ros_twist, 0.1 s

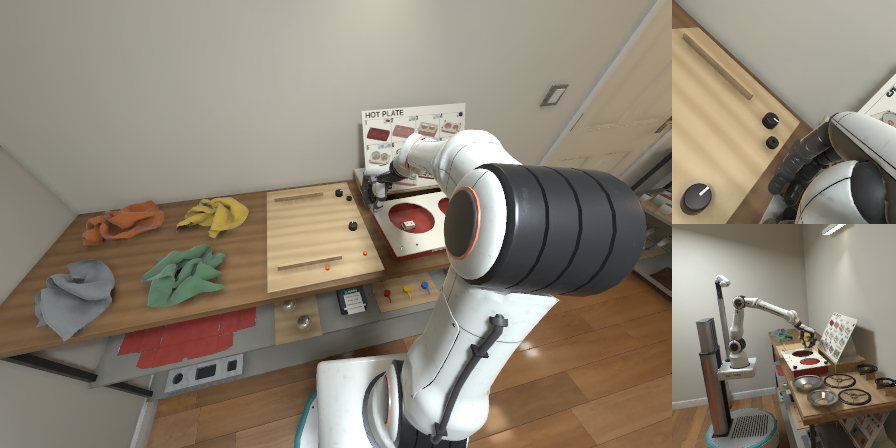R 642 -41 92, 1 -1 -100, 95 30 0, 25, tips 22 43 177, 34 89 178, 9 89 178, -14 57 94, -30 55 85. Base. Head -5 45. Camera 23 149 621, 70 -6 -71, -9 -100 0

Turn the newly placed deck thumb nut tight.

twist: {linear: {x: 0.031, y: -0.172, z: 0.008}, angular: {x: 0.00, y: 0.00, z: 0.00}}
gripper: {position: 0.025}
thumb: {thumb_x: 0.000, thumb_y: 0.000, thumb_z: 0.000}
index: {index_x: 0.000, index_y: 0.000, index_z: 0.000}
middle: {middle_x: 0.000, middle_y: 0.000, middle_z: 0.000}
ring: {ring_x: 0.000, ring_y: 0.000, ring_z: 0.000}
little: {little_x: 0.000, little_y: 0.000, little_z: 0.000}
cmd_vel: {linear: {x: 0.000, y: 0.000}, angular: {z: 0.00}}
head: {pan: 0.00, tilt: 0.00}
